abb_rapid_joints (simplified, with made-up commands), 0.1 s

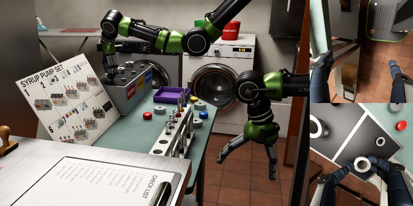R joints -3 35 73 -30 -82 -132, 710 -237 964, -2 1 -100, -67 74 2, 29, tips 0 -23 144, 12 23 146, -12 24 146. L joints -4 -53 138 1 -110 3, 130 219 846, 25 0 -97, -97 3 -25, 126, tips 0 75 145, 12 -74 147, -12 -74 147. Torso joints 661. Base. Camera 181 1076 1340, 23 -91 -34, -97 -24 -1
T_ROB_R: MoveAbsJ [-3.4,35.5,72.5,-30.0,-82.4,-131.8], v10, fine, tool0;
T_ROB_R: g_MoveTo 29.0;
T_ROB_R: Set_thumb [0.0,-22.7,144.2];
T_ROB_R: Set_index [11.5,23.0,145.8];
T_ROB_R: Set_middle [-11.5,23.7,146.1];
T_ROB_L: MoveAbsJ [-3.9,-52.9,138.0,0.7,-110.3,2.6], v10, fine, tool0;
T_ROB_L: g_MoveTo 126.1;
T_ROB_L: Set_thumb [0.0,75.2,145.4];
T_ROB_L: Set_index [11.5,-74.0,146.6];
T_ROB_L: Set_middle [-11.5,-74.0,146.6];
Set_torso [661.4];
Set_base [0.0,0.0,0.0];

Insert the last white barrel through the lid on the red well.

T_ROB_R: MoveAbsJ [-3.4,35.2,71.9,-30.0,-81.5,-131.3], v60, fine, tool0;
T_ROB_R: g_MoveTo 27.0;
T_ROB_R: Set_thumb [0.0,-23.7,144.2];
T_ROB_R: Set_index [11.5,24.0,145.8];
T_ROB_R: Set_middle [-11.5,24.7,146.1];
T_ROB_L: MoveAbsJ [-4.0,-52.9,138.0,0.8,-110.3,2.7], v10, fine, tool0;
T_ROB_L: Set_index [11.5,-74.1,146.5];
T_ROB_L: Set_middle [-11.5,-74.1,146.5];
Set_base [0.0,0.1,0.0];
